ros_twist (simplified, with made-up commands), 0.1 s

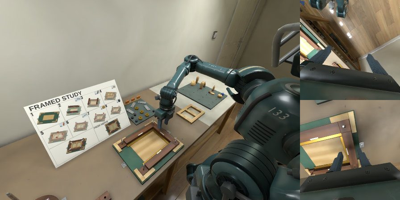R 423 -157 888, -1 1 -100, -66 -75 0, 44. L 349 290 1057, 0 0 -100, 0 100 0, 110. Base. Camera 469 395 1432, 6 -82 -57, -99 -11 6

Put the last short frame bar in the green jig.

right_twist: {linear: {x: 0.000, y: 0.000, z: 0.000}, angular: {x: 0.00, y: 0.00, z: 0.00}}
right_gripper: {position: 0.044}
left_twist: {linear: {x: 0.000, y: 0.000, z: 0.000}, angular: {x: 0.00, y: 0.00, z: 0.00}}
left_gripper: {position: 0.110}
cmd_vel: {linear: {x: 0.024, y: 0.024}, angular: {z: 0.06}}
